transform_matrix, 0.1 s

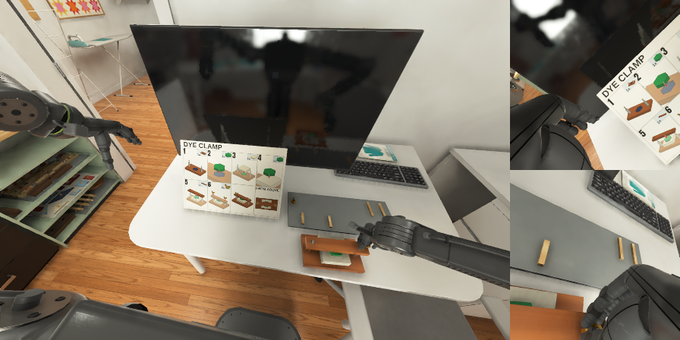R 400 -287 99, -18 9 -98, 87 -45 -20, 4, tips 9 28 104, 17 37 101, 4 52 105, -10 53 102, -23 47 91. L 401 402 383, 0 0 -100, -100 0 0, 81, tips 13 10 103, 18 -89 104, 3 -90 105, -11 -90 102, -24 -88 86. Base. Camera 129 15 664, 69 12 -72, 17 -99 0
right matrix: 0.458 0.871 -0.179 0.400 0.889 -0.448 0.093 -0.287 0.001 -0.202 -0.979 0.099; gripper: 0.004; thumb: 0.009 0.028 0.104; index: 0.017 0.037 0.101; middle: 0.004 0.052 0.105; ring: -0.010 0.053 0.102; little: -0.023 0.047 0.091
left matrix: 0.000 -1.000 -0.001 0.401 -1.000 0.000 -0.002 0.402 0.002 0.001 -1.000 0.383; gripper: 0.081; thumb: 0.013 0.010 0.103; index: 0.018 -0.089 0.104; middle: 0.003 -0.090 0.105; ring: -0.011 -0.090 0.102; little: -0.024 -0.088 0.086
base: 0.000 0.000 0.000

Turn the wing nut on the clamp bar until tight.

right matrix: 0.659 0.736 -0.152 0.403 0.752 -0.646 0.133 -0.289 0.000 -0.202 -0.979 0.094; gripper: 0.000; thumb: 0.017 0.051 0.095; index: 0.017 0.041 0.103; middle: 0.003 0.043 0.102; ring: -0.010 0.048 0.100
left matrix: 0.000 -1.000 -0.003 0.403 -1.000 0.000 -0.002 0.402 0.002 0.003 -1.000 0.382
